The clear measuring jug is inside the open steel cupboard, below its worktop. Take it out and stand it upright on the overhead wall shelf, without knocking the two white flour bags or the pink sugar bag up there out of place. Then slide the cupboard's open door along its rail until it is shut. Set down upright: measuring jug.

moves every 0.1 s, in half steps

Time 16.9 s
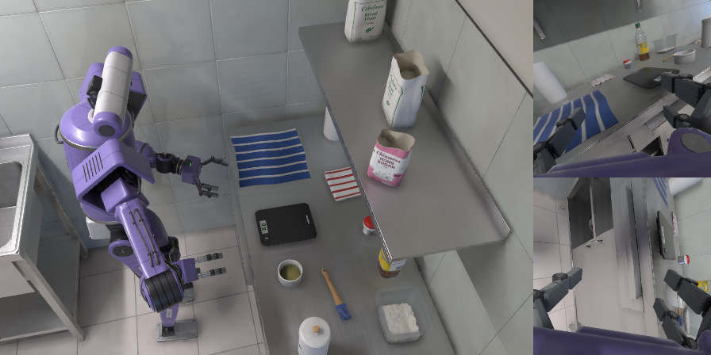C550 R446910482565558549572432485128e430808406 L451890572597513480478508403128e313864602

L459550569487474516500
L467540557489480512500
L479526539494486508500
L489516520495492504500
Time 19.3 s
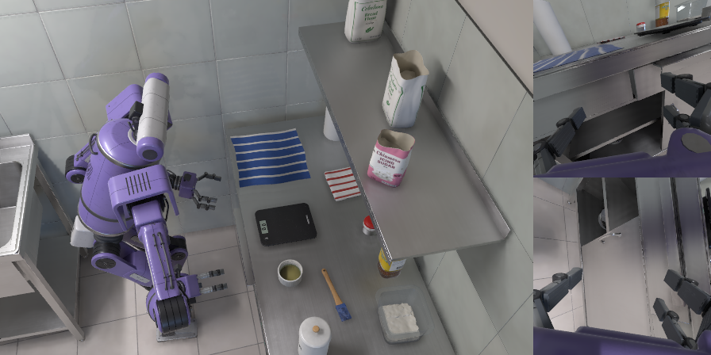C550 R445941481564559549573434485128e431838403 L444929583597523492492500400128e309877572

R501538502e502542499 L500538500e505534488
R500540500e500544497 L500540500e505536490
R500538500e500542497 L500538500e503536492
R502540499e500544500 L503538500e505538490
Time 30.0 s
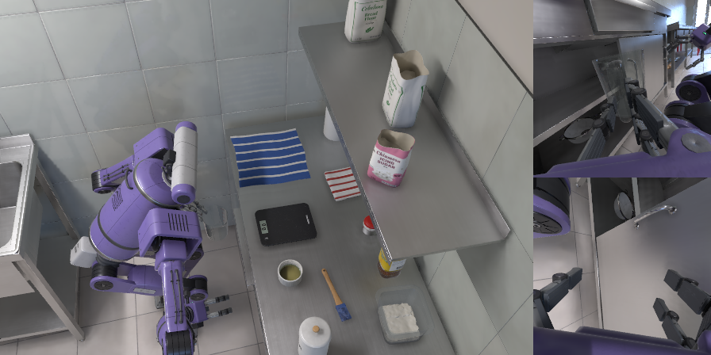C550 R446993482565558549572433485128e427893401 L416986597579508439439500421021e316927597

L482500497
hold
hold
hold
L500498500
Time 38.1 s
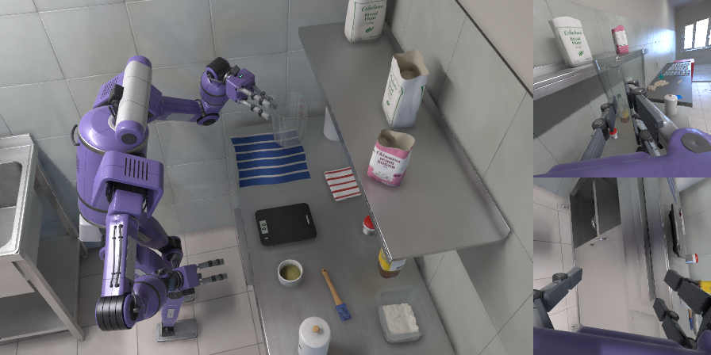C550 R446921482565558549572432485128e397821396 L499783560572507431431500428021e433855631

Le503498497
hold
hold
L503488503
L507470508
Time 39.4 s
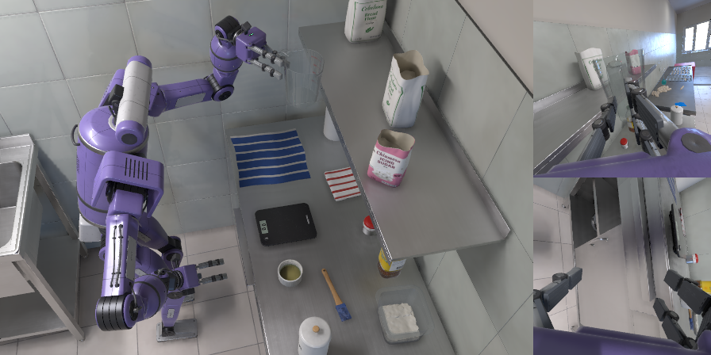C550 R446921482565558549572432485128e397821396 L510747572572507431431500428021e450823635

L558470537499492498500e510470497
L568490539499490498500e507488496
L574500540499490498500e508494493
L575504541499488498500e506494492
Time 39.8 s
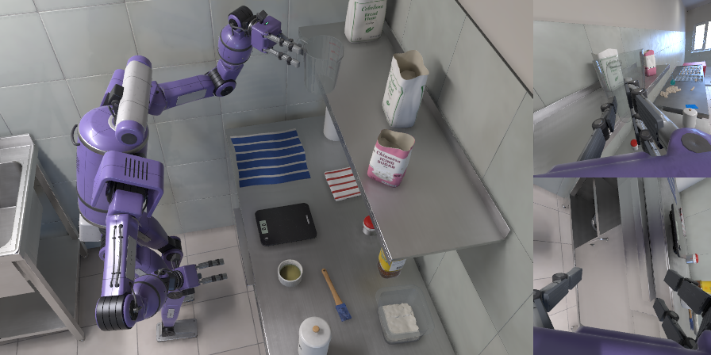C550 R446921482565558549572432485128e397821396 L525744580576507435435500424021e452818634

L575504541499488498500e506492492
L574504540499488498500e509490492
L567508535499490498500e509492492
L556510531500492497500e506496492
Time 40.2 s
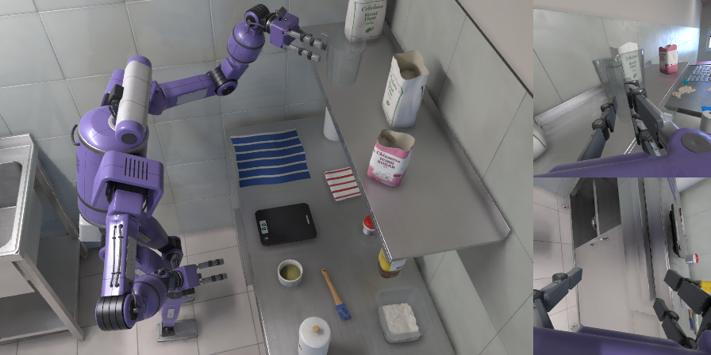C550 R446921482565558549572432485128e397821396 L541745589581507441441500419021e454816633

L537514521500494497500
L516520510499496498500
L505524503
L500520500
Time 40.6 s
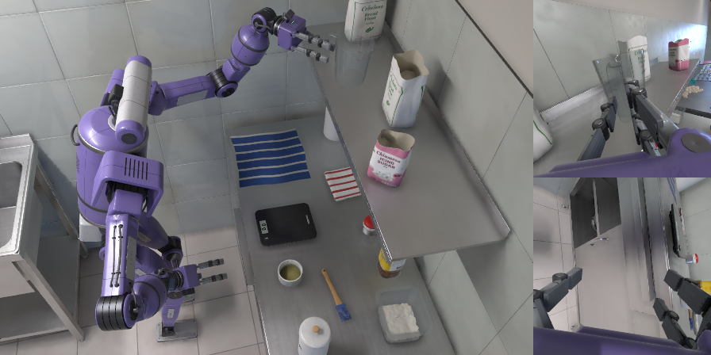C550 R446921482565558549572432485128e397821396 L546749592583507444444500417021e453818632

L500514500
L500508500
hold
hold
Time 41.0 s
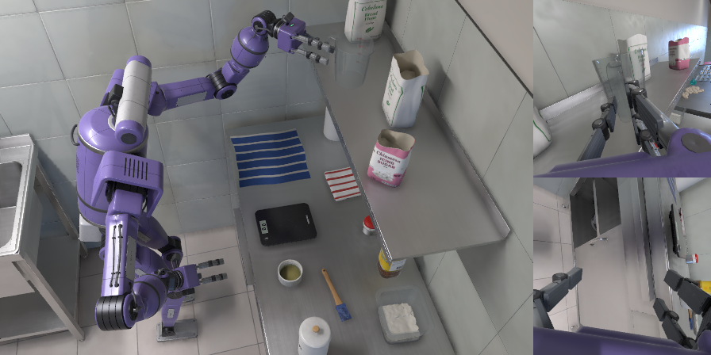C550 R446921482565558549572432485128e397821396 L546751592583506444444500417021e453820632

hold
L502504499503500503519
hold
hold
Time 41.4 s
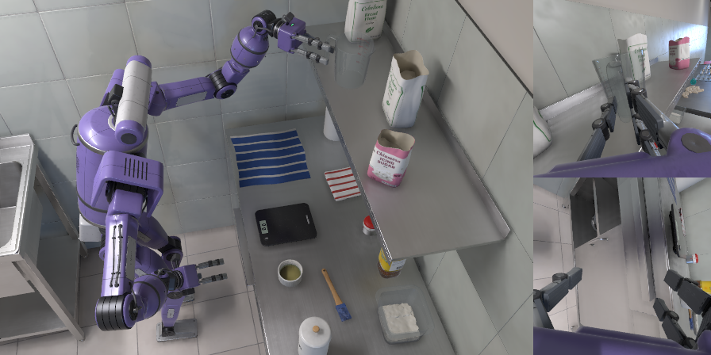C550 R446921482565558549572432485128e397821396 L546751592583506444444500417021e453820632

hold
hold
hold
R498500501500500500468 L498500501
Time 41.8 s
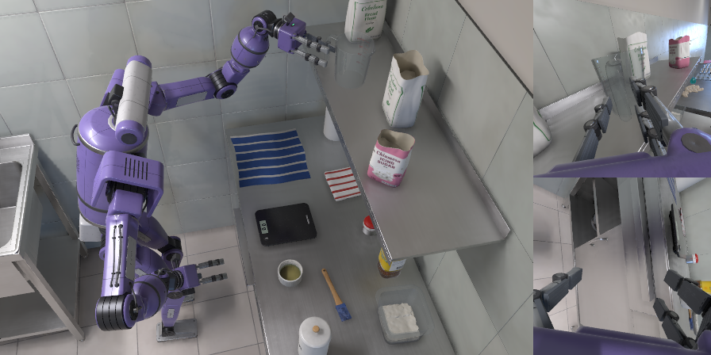C550 R446921482565558549572432485128e397821396 L546751592583507444444500417040e453819632

R498508507501500502500 L491500505
R497520515503502503460 L481498511
R495536525504504505460 L464494523
R493550535507504505460 L449490530
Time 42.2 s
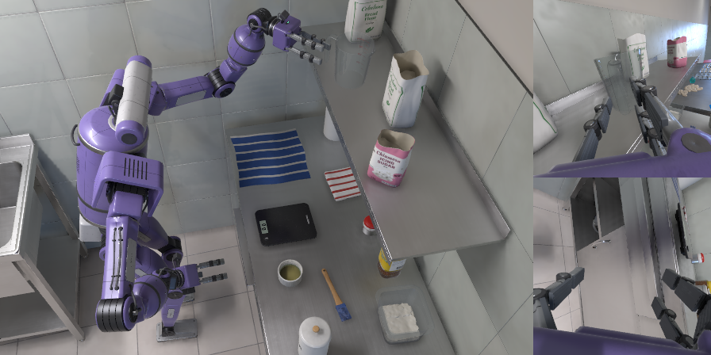C550 R445927486564558550573435481116e395827398 L540750595583507444444500417040e450820635

R494558542508504506460 L440490520
R494562545508506509460 L435492501e483514517
R499564548509506511460 L431494469
R503564550511506509460 L432498445
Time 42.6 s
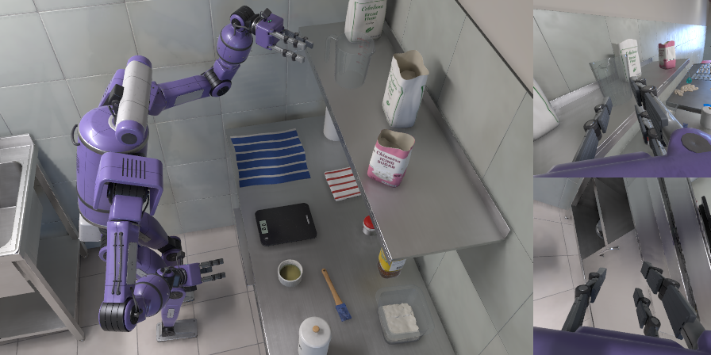C550 R445940497563558551576441474051e391844405 L526749593583507444444500417040e446823639

R513558552509506508460 L427496431500502500500
R517556554508504509460 L426496426
R519552550508504509478 L426498426e509498489
R518544543508504509500 L429498426
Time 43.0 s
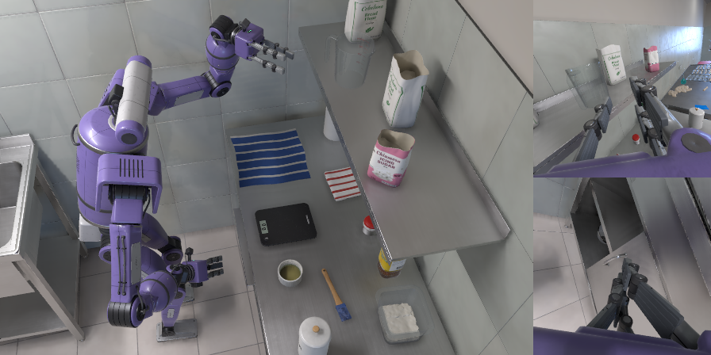C550 R448951507562558553578446468000e392859414 L511748579583507444444500417040e447823639

R513532531505504506500 L432498427
R508520519503502503500 L437496436
R502508509 L454498453
L471498469
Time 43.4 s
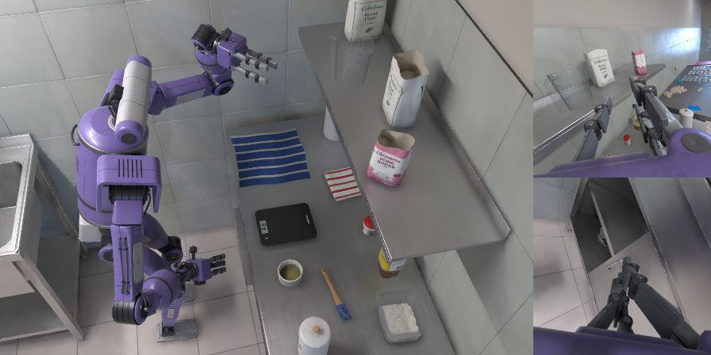C550 R450956512561558554579450465000e393864419 L497748565583507444444500417040e449819637

L488502486
hold
hold
L500498500
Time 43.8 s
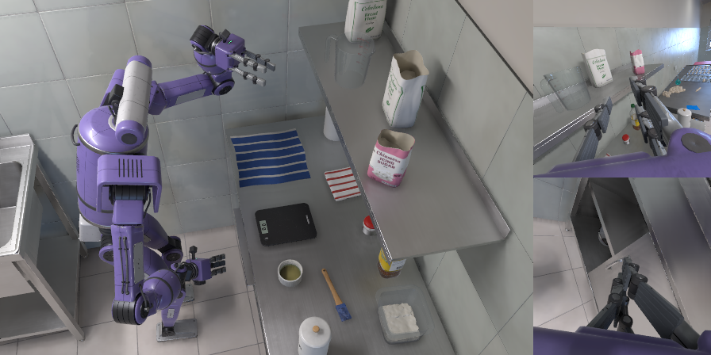C550 R450956512561559553579450465000e393864419 L496748564582507444444500417040e450819637

hold
R500502500 L500500500
R497508500500500503500 L503508500
R493518498e500514500 L507522502498500501500e499514514
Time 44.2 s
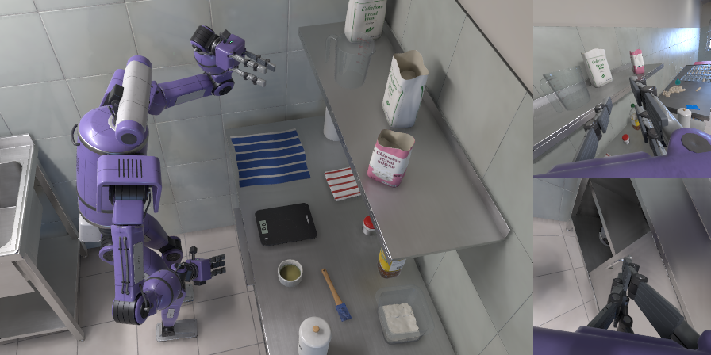C550 R450957512560559553580450465000e393864419 L496749563582507444443500418040e450819637

R490532498e499528498 L510538502500500503500e505522525
R492544499500500503500e499540498 L507548502e511530525
R503546500e497544503 L500546500e508532525
R500552500e497548505 L497552500e504538523
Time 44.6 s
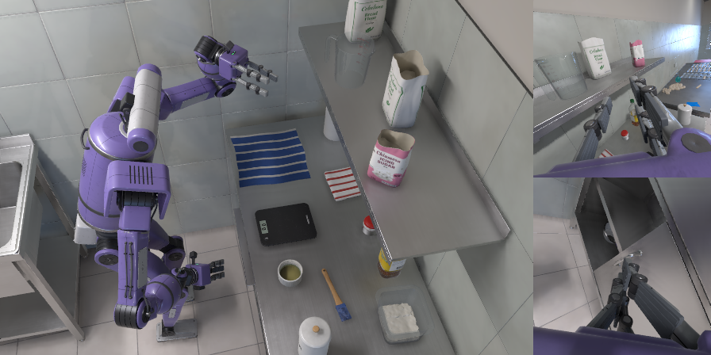C550 R448968511559560553580452465000e392872419 L498761564582508444444499417040e451826642

R500544500e500544503 L497544500e507534518
R503538500e500540500 L497536500e510528512
R504536499e498540501 L499534498e509528511
R501536502e500540500 L499534498e508528509
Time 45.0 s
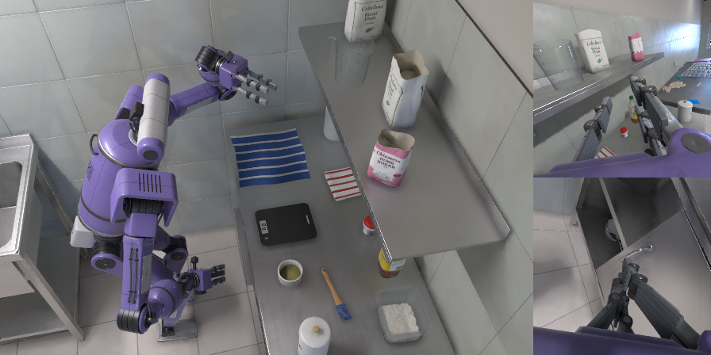C550 R448977511559560553580452465000e392881420 L498769564582508444444500417040e453833645

R501536502e500540500 L497536500e508528509
R503536500500502497500e498540501 L497536500e506530510
R503536500e498540501 L497536500e503530510
R503536500e498538501 L499534498e503530510
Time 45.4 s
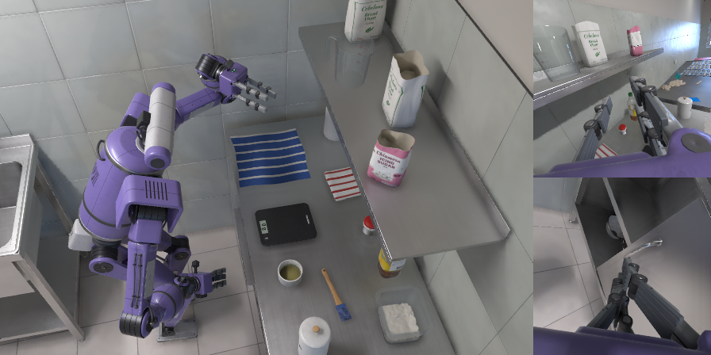C550 R449985511560560553579451465000e392890420 L497777564582508444444499417040e454840647

R503536500e496538501 L500534500e502530509
R504536502e496538501 L497534500e502530509
R503540500e495540504 L497538500500500497500e499532511
R503536500e496538501 L497536500e498530513
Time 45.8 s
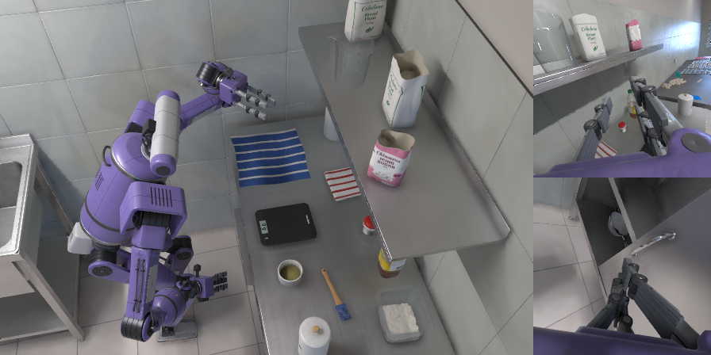C550 R450994511561559553579451465000e391899420 L497785564582507444444500417040e454846650

R503528500e497534497 L497526500e502520509
R503514500e496520498 L497512500e499506508
R503504500500498497500 L499502498e497498505
hold
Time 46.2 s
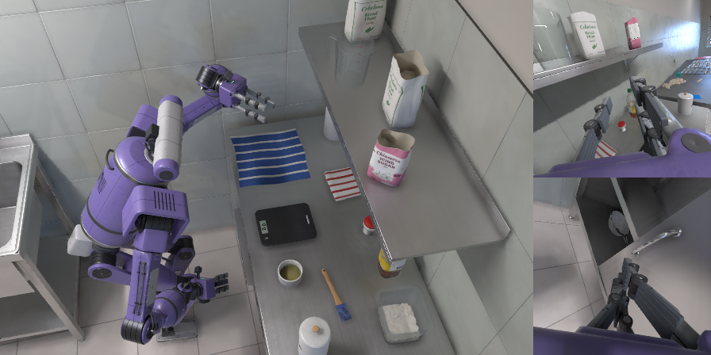C550 R450996512561559553579450465000e390903420 L496787563582507444444500417040e454848651

R497502500500500500500
hold
R500502500
hold
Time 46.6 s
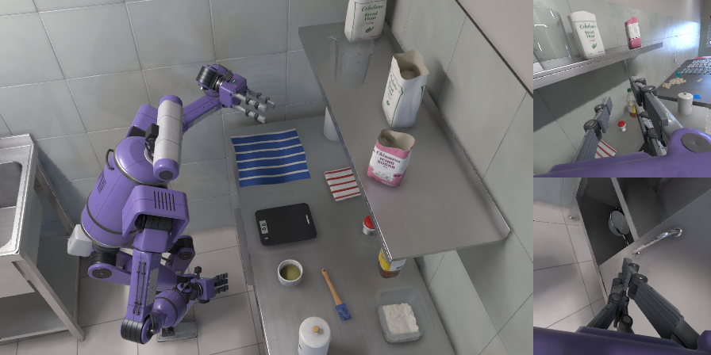C550 R450996512561559553579450465000e390903420 L496788563582507444444500417040e454848651

hold
hold
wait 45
R511500504
R524502506
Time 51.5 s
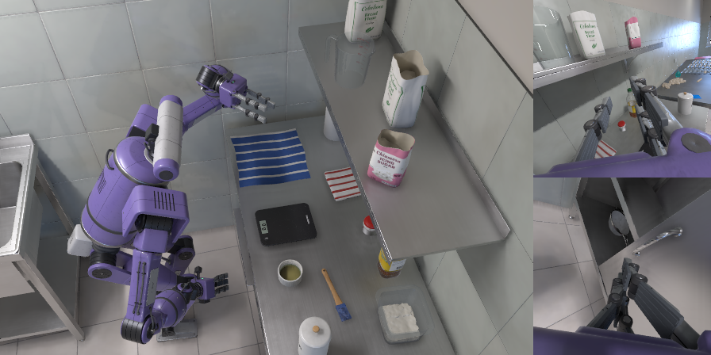C550 R450996512561559553579450465000e391904420 L496788563582507444444500417040e454848651

R542504512
R557506517
R568506521
R568506521
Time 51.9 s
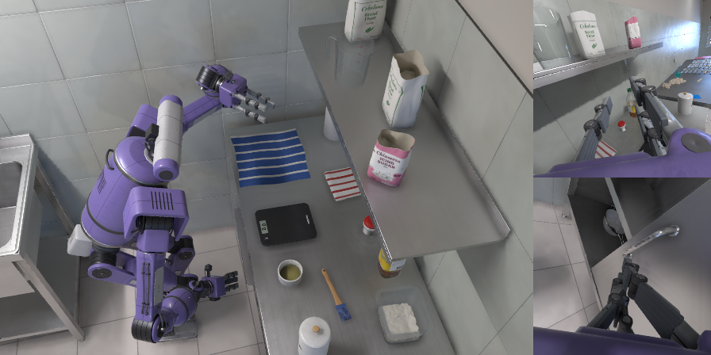C550 R463998515561559553579450465000e400908423 L496788563582507444444500417040e454848651

R562504520
R549504521
R532502528
R516500537
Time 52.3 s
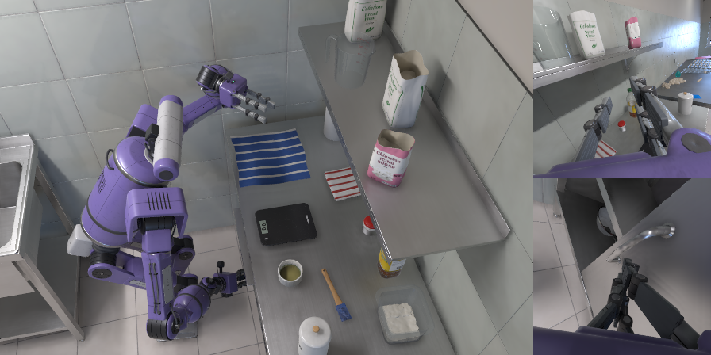C550 R474998521561559553579450465000e410911426 L496788563582507444444500417040e454848651

R499500548
R491500560
R482498587
R480498596501498502500
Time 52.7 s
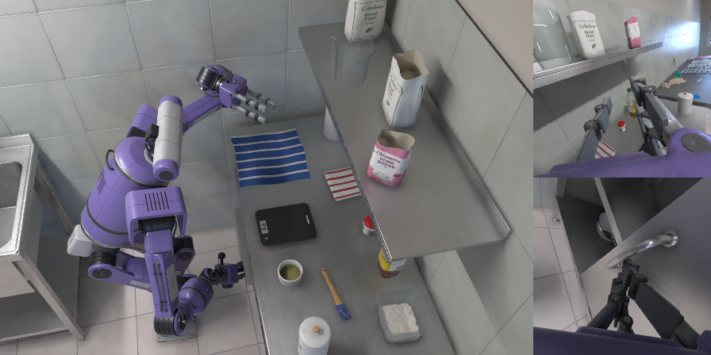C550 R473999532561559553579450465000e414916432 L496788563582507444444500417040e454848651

R478498600
R477496599
R475496600
R477496602
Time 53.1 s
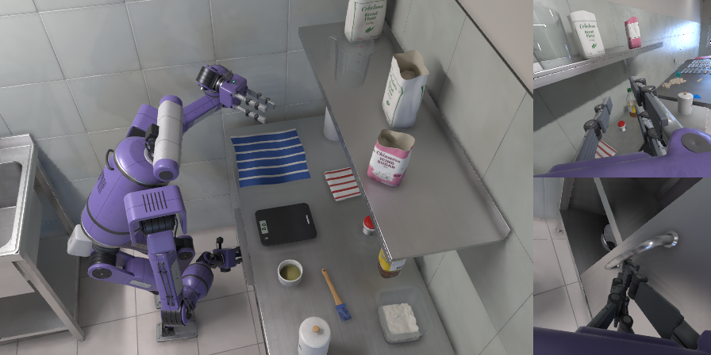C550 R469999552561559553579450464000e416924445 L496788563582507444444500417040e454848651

R475496603503498500500
R475496600
R475496600
R475494600503496500500
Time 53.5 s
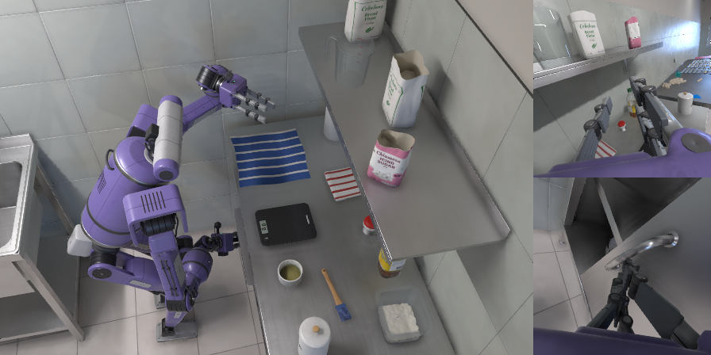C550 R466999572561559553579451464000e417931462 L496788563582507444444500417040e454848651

R475494600
R475494600e489518583
R475494600e486514585
R475494600
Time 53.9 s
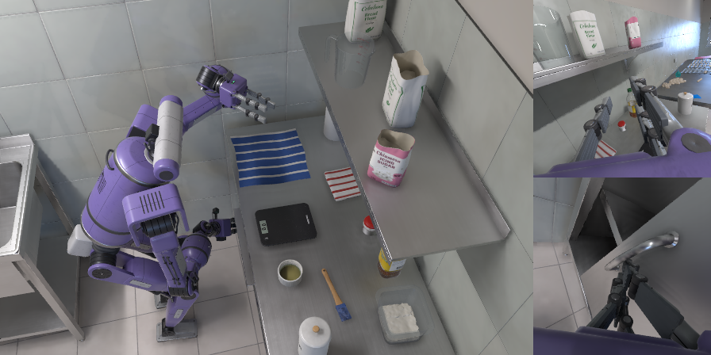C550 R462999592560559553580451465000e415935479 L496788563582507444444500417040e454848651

R474494599503496500500
R474492599
R474492599
R474492599504498502500
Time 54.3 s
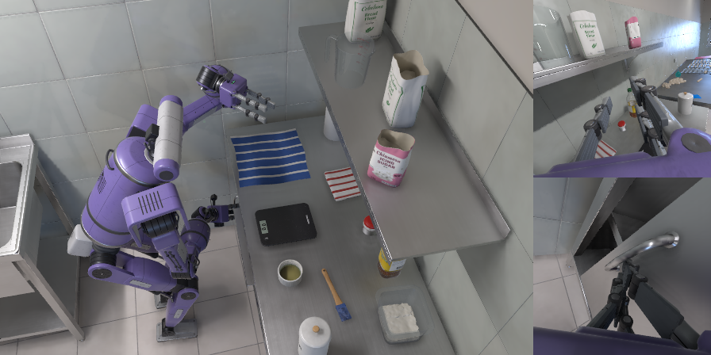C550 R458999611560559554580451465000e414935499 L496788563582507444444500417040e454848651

R475492590
R479492576503496500500
R481492561
R484492548
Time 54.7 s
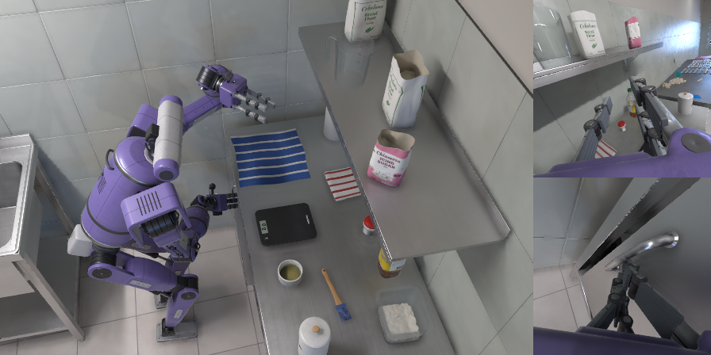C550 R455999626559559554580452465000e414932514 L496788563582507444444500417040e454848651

R485492541
R487492537
R488492529
R490492522
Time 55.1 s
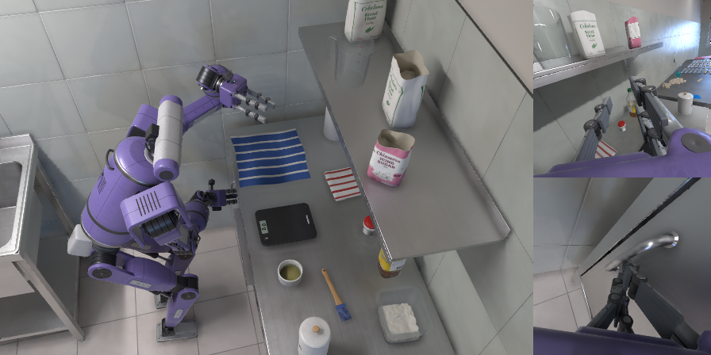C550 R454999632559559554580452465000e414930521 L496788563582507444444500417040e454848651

hold
hold
hold
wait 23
R487490506
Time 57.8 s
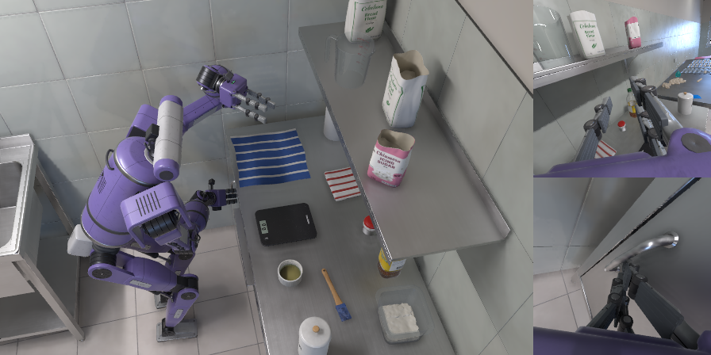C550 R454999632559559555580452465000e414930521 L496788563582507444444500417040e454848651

R482488497502498499510
R473484481502498499507
R463482466502498499524
R455480462
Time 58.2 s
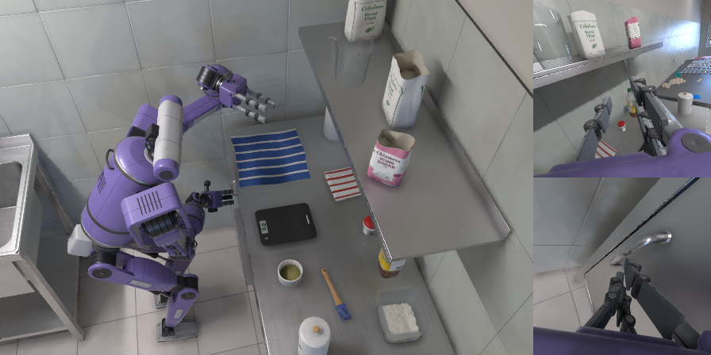C550 R448996627559559555581452465004e411932515 L496788563582507444443500417040e454848651

R455482462500500500540
R453482469500500500539
R451482474500500500540e461506467
R451484476500500500540
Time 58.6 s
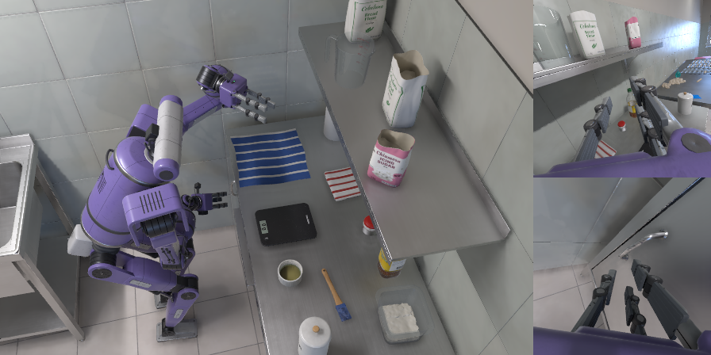C550 R437992621558559555581453465033e404934506 L496788563582507444443500418040e454848651

R453484479502500499540
R456486480502500499540
R456486480499500498540
R459486483500500500540
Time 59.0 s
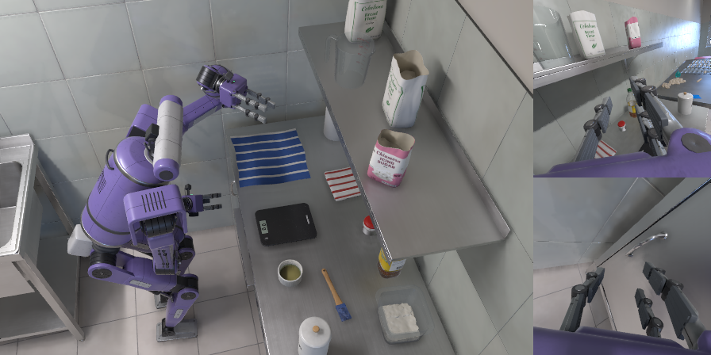C550 R427988616559559556581452465074e397934500 L496788563582507444443500417040e454848651

R464488486500500500540
R475492487500500500540
R485496492500500500524
R492498497
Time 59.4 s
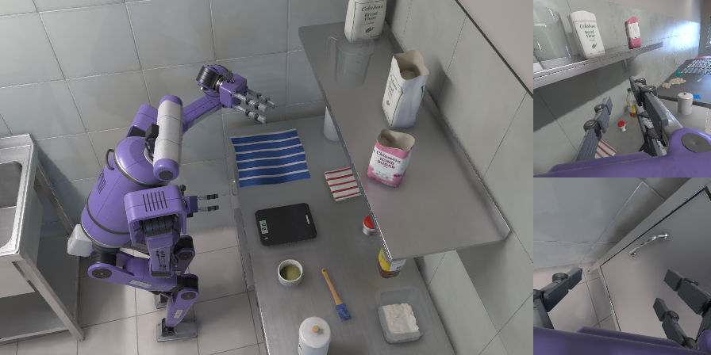C550 R422987614559559556581452465128e394934497 L496788563582507444444500417040e454848651

hold
R501500502
hold
hold
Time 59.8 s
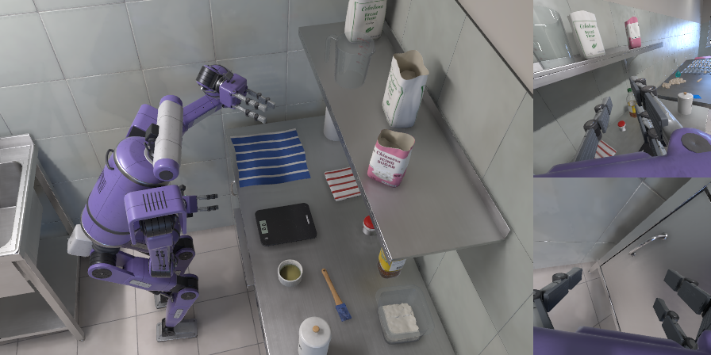C550 R422987614559559556581452465128e393934497 L496788563582507444444500417040e454848651

hold
hold
hold
hold
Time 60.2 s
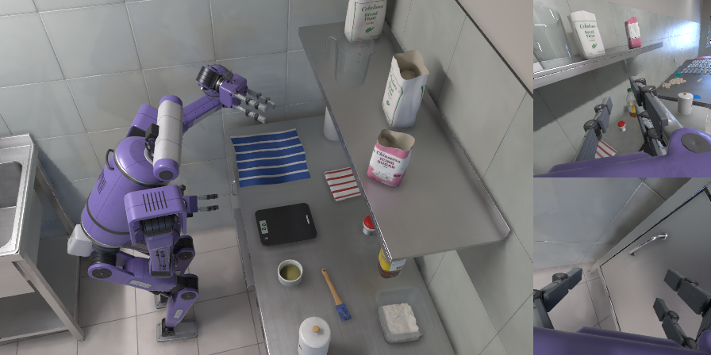C550 R422987614559559556581452465128e394934497 L496788563582507444444500417040e454848651

hold
hold
hold
hold
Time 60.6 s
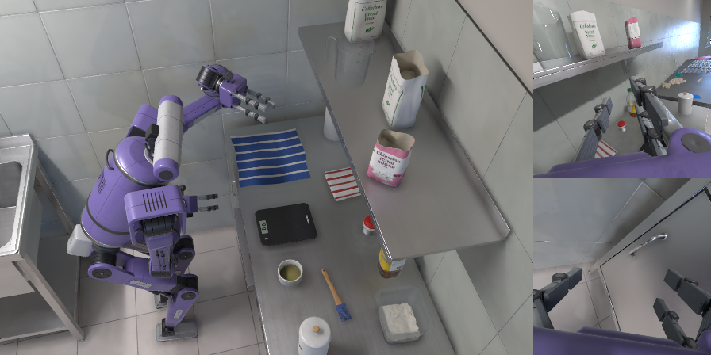C550 R422987614559559556581452465128e394934497 L496788563582507444444500417040e454848651

done
